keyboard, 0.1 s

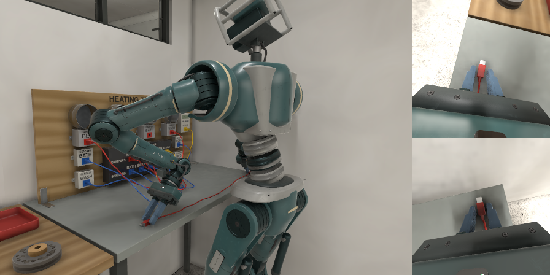R 261 373 1435, 32 82 48, 83 1 -56, 25. L -177 373 793, -42 71 -57, -80 0 60, 25. Base. Camera 1188, 0 13 99, 100 -2 0

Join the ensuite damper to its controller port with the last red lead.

R> x25 L> x25
